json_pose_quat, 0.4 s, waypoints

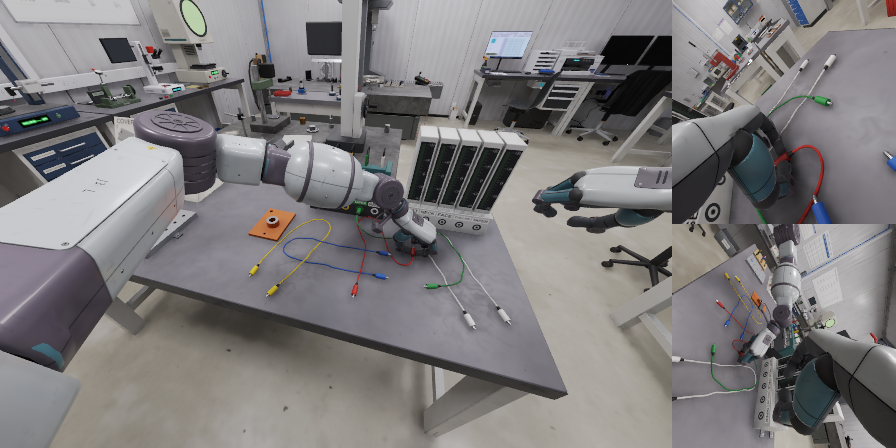R 655 -304 263, 53 2 -85, 26 95 18, 9, tips 24 37 133, 26 79 135, 8 54 93. L 747 -86 2, 17 -3 -99, 0 100 -3, 4, tips 27 -41 132, 28 -74 135, 9 -56 78. Base. Camera 216 22 535, 73 20 -65, 26 -96 0
{"right": {"position": [0.655, -0.304, 0.263], "rotation": [0.270, 0.149, 0.950, 0.051], "gripper": 0.009, "thumb": [0.024, 0.037, 0.133], "index": [0.026, 0.079, 0.135], "middle": [0.008, 0.054, 0.093]}, "left": {"position": [0.747, -0.086, 0.002], "rotation": [0.084, -0.001, 0.996, -0.014], "gripper": 0.004, "thumb": [0.027, -0.041, 0.132], "index": [0.028, -0.074, 0.135], "middle": [0.009, -0.056, 0.078]}, "base": [0.000, 0.000, 0.000]}

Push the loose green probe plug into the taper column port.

{"right": {"thumb": [0.024, 0.037, 0.134], "index": [0.027, 0.079, 0.136]}, "left": {"position": [0.748, -0.085, 0.029], "rotation": [0.085, -0.001, 0.996, -0.014], "gripper": 0.009, "thumb": [0.025, -0.037, 0.133], "index": [0.026, -0.080, 0.135], "middle": [0.009, -0.054, 0.092]}}
